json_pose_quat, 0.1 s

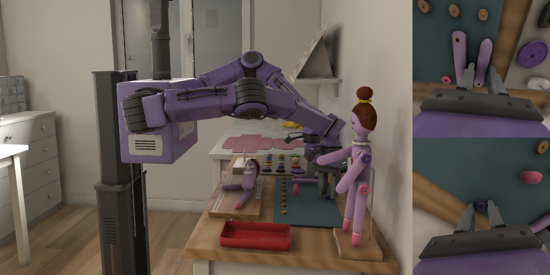R 591 -3 29, 0 0 -100, -77 64 1, 31. L 547 197 30, 0 -1 -100, 6 100 -1, 32. Base. Camera 451 -1228 438, -20 96 -19, 98 20 -2
{"right": {"position": [0.591, -0.003, 0.029], "rotation": [0.000, 0.423, -0.906, -0.003], "gripper": 0.031}, "left": {"position": [0.547, 0.197, 0.030], "rotation": [0.000, -0.032, -0.999, 0.003], "gripper": 0.032}, "base": [0.000, 0.000, 0.000]}

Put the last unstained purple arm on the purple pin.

{"right": {"position": [0.591, -0.003, 0.021], "rotation": [0.000, 0.423, -0.906, -0.002]}, "left": {"position": [0.548, 0.197, 0.022], "rotation": [-0.001, -0.032, -0.999, 0.003]}}
